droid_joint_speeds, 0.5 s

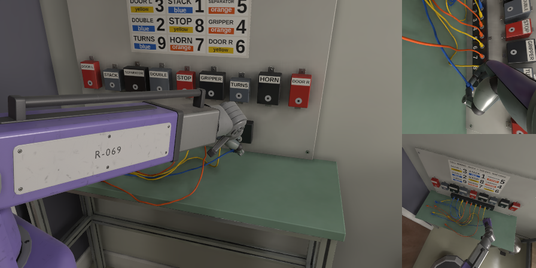R joints 7 78 109 39 -38 -101, 769 -18 894, 51 -28 -81, 50 87 2, 0, tips 17 37 104, 19 60 104, 7 33 70, -8 29 64, -17 31 56. Torso joints 692. Base. Camera -33 -403 1367, 76 49 -42, 54 -84 -1

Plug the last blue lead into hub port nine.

[0.06, 0.06, 0.153, 0.32, -0.61, -0.68, 1.00, 0.000, 0.000, 0.000, 0.000, 0.000, 0.000, 0.000, 0.000, 0.000, 0.000, 0.000, 0.000, 0.000, 0.000, 0.000, 0.000, 0.000, 0.000, 0.000]
